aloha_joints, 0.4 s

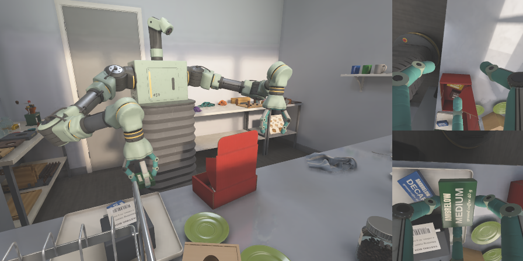R joints 51 43 -53 111 113 -124 43, 454 -215 897, 1 12 -99, 55 83 11, 60, tips 0 -38 146, 33 19 146, -32 18 146. L joints 66 51 -50 95 134 -139 -53, 504 336 1003, -1 -9 -100, 81 58 -6, 85, tips 0 50 147, 44 -25 146, -43 -25 147. Torso joints 408. Base. Camera 1069 -345 1238, -84 46 -27, 48 87 -2
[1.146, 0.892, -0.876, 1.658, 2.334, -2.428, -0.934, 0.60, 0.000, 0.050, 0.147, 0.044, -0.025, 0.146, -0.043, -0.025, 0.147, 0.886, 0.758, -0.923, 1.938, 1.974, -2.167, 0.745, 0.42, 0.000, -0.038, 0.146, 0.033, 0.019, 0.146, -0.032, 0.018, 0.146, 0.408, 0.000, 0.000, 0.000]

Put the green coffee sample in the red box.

[1.146, 0.892, -0.876, 1.657, 2.334, -2.428, -0.935, 0.60, 0.000, 0.050, 0.147, 0.045, -0.026, 0.146, -0.043, -0.025, 0.147, 0.899, 0.720, -0.950, 1.952, 1.952, -2.169, 0.782, 0.32, 0.000, -0.030, 0.145, 0.024, 0.012, 0.144, -0.023, 0.014, 0.144, 0.408, 0.000, 0.000, 0.000]
